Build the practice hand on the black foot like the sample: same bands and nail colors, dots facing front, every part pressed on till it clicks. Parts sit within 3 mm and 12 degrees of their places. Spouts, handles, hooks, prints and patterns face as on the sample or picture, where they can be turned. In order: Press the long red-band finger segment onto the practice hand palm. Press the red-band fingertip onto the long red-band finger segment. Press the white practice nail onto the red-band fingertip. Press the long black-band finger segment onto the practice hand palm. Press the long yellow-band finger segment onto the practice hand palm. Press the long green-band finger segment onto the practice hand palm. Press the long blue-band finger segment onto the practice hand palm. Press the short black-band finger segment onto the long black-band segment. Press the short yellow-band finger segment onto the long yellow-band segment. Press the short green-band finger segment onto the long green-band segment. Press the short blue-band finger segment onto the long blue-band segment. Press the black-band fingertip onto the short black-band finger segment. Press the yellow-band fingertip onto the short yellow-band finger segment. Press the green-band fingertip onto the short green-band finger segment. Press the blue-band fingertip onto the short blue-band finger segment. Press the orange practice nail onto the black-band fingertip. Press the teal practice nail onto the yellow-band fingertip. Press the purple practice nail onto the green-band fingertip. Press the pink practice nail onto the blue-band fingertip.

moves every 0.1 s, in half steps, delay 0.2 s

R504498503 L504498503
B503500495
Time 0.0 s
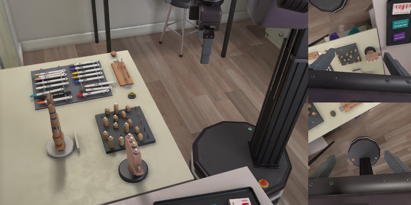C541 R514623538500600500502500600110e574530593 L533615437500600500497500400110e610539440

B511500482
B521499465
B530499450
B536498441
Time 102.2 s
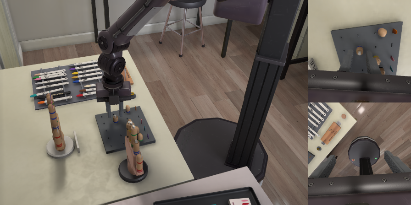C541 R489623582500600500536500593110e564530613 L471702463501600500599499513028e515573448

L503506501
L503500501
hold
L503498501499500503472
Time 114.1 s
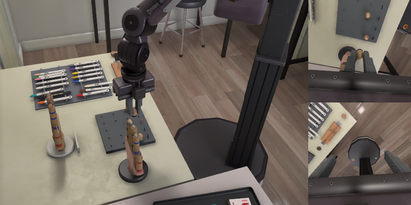C541 R489623582500600500536500593110e564530613 L488668435500600500591500542016e545545451

L497468454500518500500
L498488461500514500500
L498502470498510501500
L501506484498506501500
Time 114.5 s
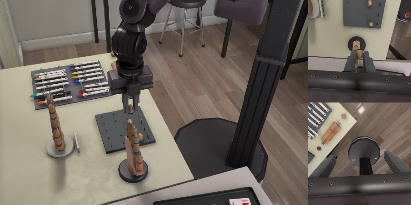C541 R489623582500600500536500593110e564530613 L487659424500600501596500529016e544543453

L503500496
hold
hold
hold
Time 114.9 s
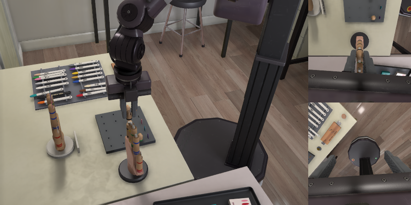C541 R489623582500600500536500593110e564530613 L486660421500600500597500525016e543543453

hold
L503510501500498500500
L503518501
L503518501500498500500
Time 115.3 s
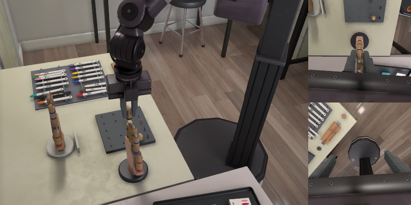C541 R489623582500600500536500593110e564530613 L486661421500600500597500526016e543544453

L503516501
L503518501
L504520503
L504528503
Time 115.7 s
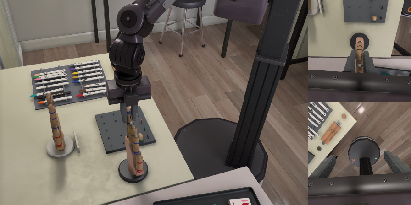C541 R489623582500600500536500593110e564530613 L486664421500600500596500527016e541546451

L504532503
L504530503
hold
L504522503
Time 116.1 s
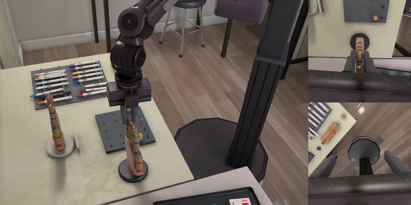C541 R490623582500600500536500593110e564530612 L486666421499600499596501527016e540547450

hold
L504520503
L504508503
L504496503
L504494503
hold
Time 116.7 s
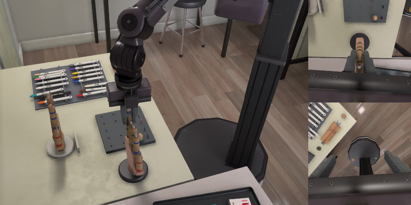C541 R489623582500600500536500593110e564530612 L486666421500600500596500527016e541547451

hold
hold
L502494504500500500512
hold
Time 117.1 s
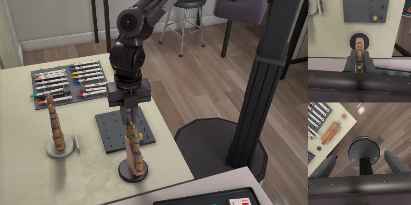C541 R489623582500600500536500593110e564530613 L486666421500600500596500527016e541546451

hold
L504494503
hold
hold
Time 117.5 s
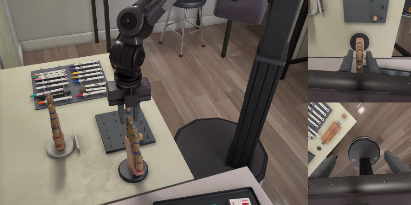C541 R489623582500600500536500593110e564530613 L486665421500600500596500527028e541546451

hold
hold
L503478501
L503460505e513488509
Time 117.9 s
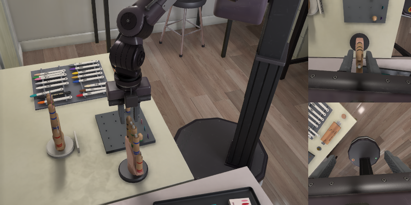C541 R489623582500600500536500593110e564530613 L486665421500600500596500527028e541546451

L503458519500498500500
L501470533500496500500
L499492546500494500500
L497516560500492500500e506512486
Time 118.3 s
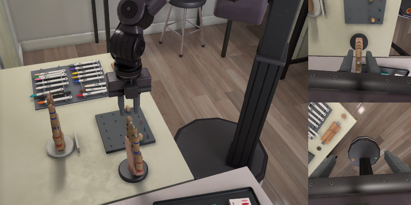C541 R489623582500600500536500593110e564530613 L486657425500600500596500528028e545542454

L498536566500490500500e502530470
L497552569500490500500
L496564572500490500500
L497572573500490500500
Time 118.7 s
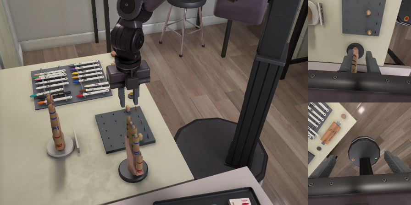C541 R489623582500600500536500593110e564530613 L485665439500600500594500535028e545547449

L498578571500492500500
L498578562501492502500
L500574552501492502500
L499568538e459556485
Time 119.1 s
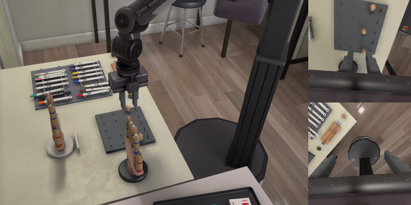C541 R489623582500600500536500593110e564530613 L484682454500600500591500541028e536558444

L502558521500498500500
L504544507
L503522501
L503504501
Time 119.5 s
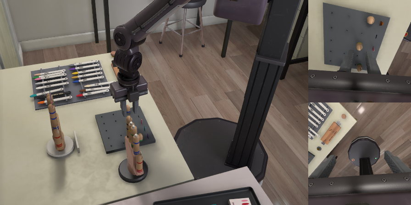C541 R489623582500600500536500593110e565530613 L484695459501600500590499543028e530567441

hold
hold
L503508501
L503520501
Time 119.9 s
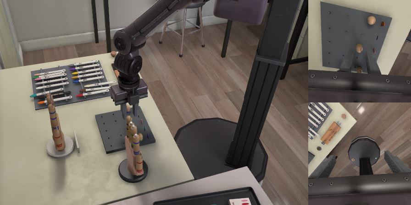C541 R489623582500600500536500593110e565530613 L484696459500600500590500543028e529569441

L502528499
L502530499
L503526501
L503518501
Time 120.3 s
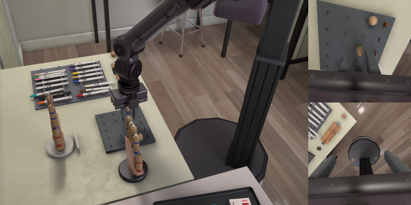C541 R489623582500600500536500593110e564530613 L484703459500600500590500543028e528575439

hold
hold
L503498501501500502472
L503498501
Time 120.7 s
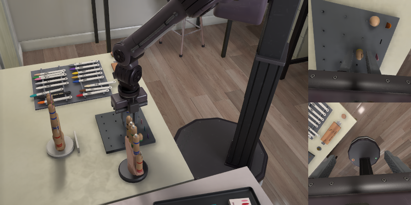C541 R489623582500600500536500593110e565530613 L484705459500600500590500543028e527577439

hold
hold
hold
hold
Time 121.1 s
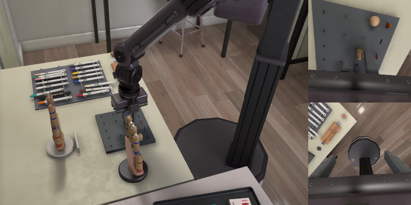C541 R489623582500600500536500593110e565530613 L484705459500600501590500543016e527577439

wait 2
L503478501
L502458499
L504440491
L506430477
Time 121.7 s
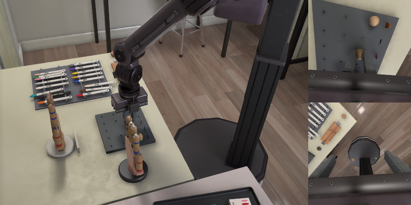C541 R489623582500600500536500593110e564530613 L484702459500600501590500543016e528573440

L507420465500502500500
L509414457499504498500
L508410449500504500500
L508408444500504500500
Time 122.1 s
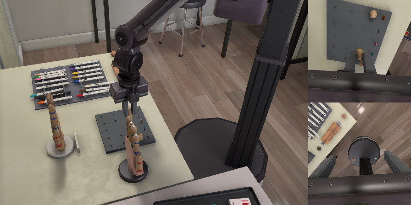C541 R489623582500600500536500593110e564530613 L484686453500600500591500542016e535557445

L508412442500504500500
L510418441500504500500
L509426439499504498500e532480510
L509434439499504498500e529494499
